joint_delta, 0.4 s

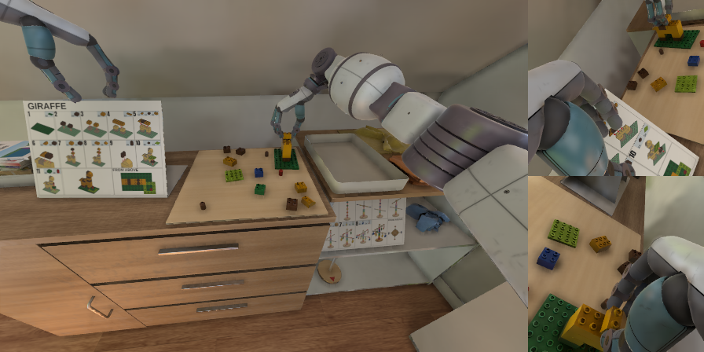R joints 127 8 -73 40 112 -86 -65, 930 61 972, 0 0 -100, -15 99 0, 25, tips 21 36 153, 30 81 155, 6 83 154. L joints 111 79 -33 103 98 -96 1, 618 500 1165, -2 0 -100, -91 42 1, 46, tips 22 -25 153, 29 -91 154, 5 -91 154. Torso joints 284. Base. Camera 262 18 1248, 79 16 -59, 20 -98 0

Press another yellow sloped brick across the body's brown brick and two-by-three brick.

R493501503500499504496485t503529489i499480493m500490496 Lt500500500i500500500m500500500 B500500500
